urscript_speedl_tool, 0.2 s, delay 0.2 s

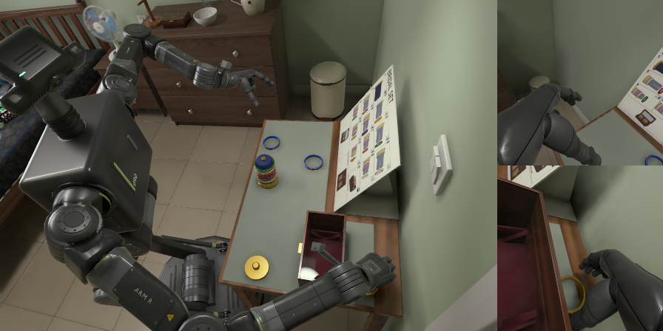R 155 871 297, 0 100 1, 81 -1 59, 84, tips 15 -3 124, 21 96 125, 4 96 125, -12 97 122, -28 97 106. L -78 713 928, 61 74 -29, -50 8 -86, 95, tips 15 8 124, 24 -101 126, 6 -102 125, -10 -40 66, -21 -39 60. Camera 915, -14 76 63, 98 18 0

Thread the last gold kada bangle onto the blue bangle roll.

speedl(in_tool([0.001, 0.000, 0.044, 0.00, 0.00, 0.00]), a=5) # right
rq_move(34) # right
set_thumb([0.000, 0.000, 0.000]) # right
set_index([0.000, 0.000, 0.000]) # right
set_middle([0.000, 0.000, 0.000]) # right
set_ring([0.000, 0.000, 0.000]) # right
set_little([0.000, 0.000, 0.000]) # right
speedl(in_tool([0.000, 0.000, 0.000, 0.00, 0.00, 0.00]), a=5) # left
rq_move(5) # left
set_thumb([0.000, 0.000, 0.000]) # left
set_index([0.000, 0.000, 0.000]) # left
set_middle([0.000, 0.000, 0.000]) # left
set_ring([0.000, 0.000, 0.000]) # left
set_little([0.000, 0.000, 0.000]) # left
